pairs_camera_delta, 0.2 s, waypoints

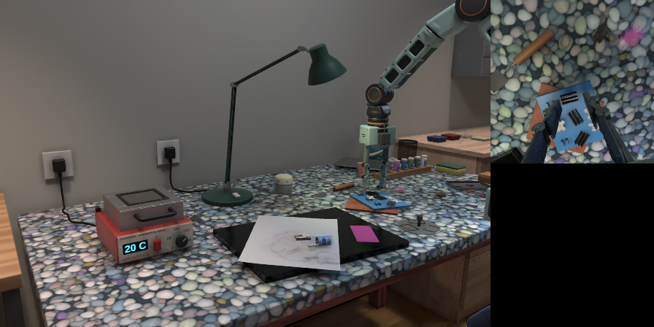R 420 58 1376, 1 98 22, 97 -6 22, 46. Base. Camera 1176, 0 -97 -22

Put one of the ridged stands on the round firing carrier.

position x=-3 y=+9 z=+2 rotation rx=+0.1 ry=-0.1 rz=+0.2 | base forward=+0 left=+0 turn_left=+0.0
